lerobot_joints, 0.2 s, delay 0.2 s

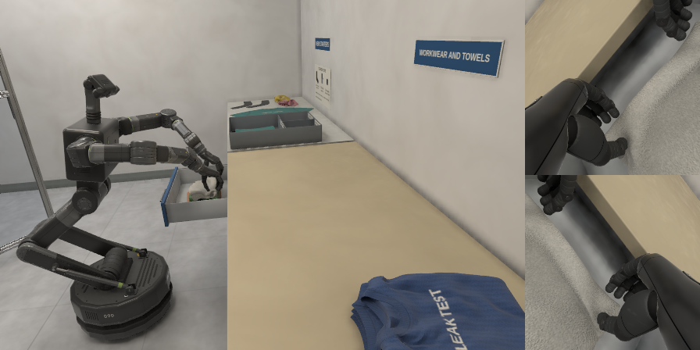R joints 108 31 -115 99 55 -47 67, 580 -78 752, 0 0 -100, 94 35 0, 29, tips 15 25 124, 21 69 125, 4 69 125, -12 70 122, -28 71 109. L joints 100 36 -105 99 54 -51 59, 583 101 751, 0 0 -100, -94 34 0, 29, tips 15 -25 124, 21 -69 125, 4 -69 125, -12 -69 121, -28 -71 109. Torso joints 167. Base. Camera 688 -1707 1458, 8 92 -37, 99 -12 -6
{"right_j1.pos": 107.5, "right_j2.pos": 31.1, "right_j3.pos": -115.0, "right_j4.pos": 99.2, "right_j5.pos": 55.3, "right_j6.pos": -46.6, "right_j7.pos": 67.0, "right_grip.pos": 31, "right_thumb_x.pos": 15.5, "right_thumb_y.pos": 24.9, "right_thumb_z.pos": 124.3, "right_index_x.pos": 21.1, "right_index_y.pos": 69.4, "right_index_z.pos": 125.3, "right_middle_x.pos": 3.8, "right_middle_y.pos": 68.9, "right_middle_z.pos": 125.1, "right_ring_x.pos": -12.4, "right_ring_y.pos": 69.5, "right_ring_z.pos": 121.6, "right_little_x.pos": -27.9, "right_little_y.pos": 71.2, "right_little_z.pos": 109.4, "left_j1.pos": 99.8, "left_j2.pos": 36.5, "left_j3.pos": -104.5, "left_j4.pos": 99.4, "left_j5.pos": 54.2, "left_j6.pos": -51.3, "left_j7.pos": 59.0, "left_grip.pos": 31, "left_thumb_x.pos": 15.1, "left_thumb_y.pos": -24.8, "left_thumb_z.pos": 124.3, "left_index_x.pos": 20.6, "left_index_y.pos": -69.3, "left_index_z.pos": 125.1, "left_middle_x.pos": 3.7, "left_middle_y.pos": -69.4, "left_middle_z.pos": 125.3, "left_ring_x.pos": -12.3, "left_ring_y.pos": -69.3, "left_ring_z.pos": 121.4, "left_little_x.pos": -28.1, "left_little_y.pos": -70.9, "left_little_z.pos": 109.4, "t1.pos": 166.8, "forward.pos": 0.0, "left.pos": 0.0, "turn_left.pos": 0.0}

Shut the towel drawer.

{"right_j1.pos": 109.0, "right_j2.pos": 31.2, "right_j3.pos": -115.5, "right_j4.pos": 99.7, "right_j5.pos": 56.6, "right_j6.pos": -46.6, "right_j7.pos": 66.8, "right_grip.pos": 31, "right_thumb_x.pos": 15.7, "right_thumb_y.pos": 24.3, "right_thumb_z.pos": 124.3, "right_index_x.pos": 21.1, "right_index_y.pos": 69.3, "right_index_z.pos": 125.3, "right_middle_x.pos": 3.8, "right_middle_y.pos": 68.8, "right_middle_z.pos": 125.0, "right_ring_x.pos": -12.2, "right_ring_y.pos": 69.6, "right_ring_z.pos": 121.4, "right_little_x.pos": -27.9, "right_little_y.pos": 71.4, "right_little_z.pos": 109.4, "left_j1.pos": 100.6, "left_j2.pos": 36.8, "left_j3.pos": -104.1, "left_j4.pos": 100.0, "left_j5.pos": 55.2, "left_j6.pos": -52.0, "left_j7.pos": 58.5, "left_grip.pos": 31, "left_thumb_x.pos": 14.9, "left_thumb_y.pos": -24.9, "left_thumb_z.pos": 124.3, "left_index_x.pos": 20.8, "left_index_y.pos": -69.6, "left_index_z.pos": 125.8, "left_middle_x.pos": 3.7, "left_middle_y.pos": -70.4, "left_middle_z.pos": 125.3, "left_ring_x.pos": -12.1, "left_ring_y.pos": -69.8, "left_ring_z.pos": 121.3, "left_little_x.pos": -27.8, "left_little_y.pos": -70.8, "left_little_z.pos": 109.5, "t1.pos": 167.3, "forward.pos": -0.1, "left.pos": 0.3, "turn_left.pos": 0.0}
